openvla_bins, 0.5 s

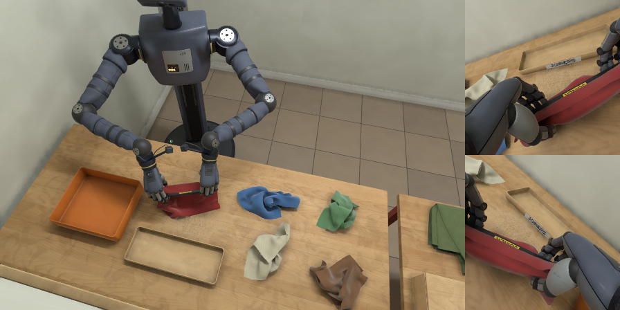R -279 154 1234, 22 50 84, 12 84 -53, 37, tips 15 23 125, 21 75 126, 4 75 126, -13 67 121, -28 69 109. L -127 138 1241, -20 55 81, -11 -84 54, 37, tips 15 -18 124, 21 -70 126, 4 -70 126, -12 -70 122, -28 -65 109. Base. Camera 1219, -1 -53 -85

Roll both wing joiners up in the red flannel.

125 113 168 128 128 128 58 128 128 128 128 128 128 128 128 128 128 128 128 128 128 128 124 113 168 128 128 128 59 128 128 128 128 128 128 128 128 128 128 128 128 128 128 128 128 128 128
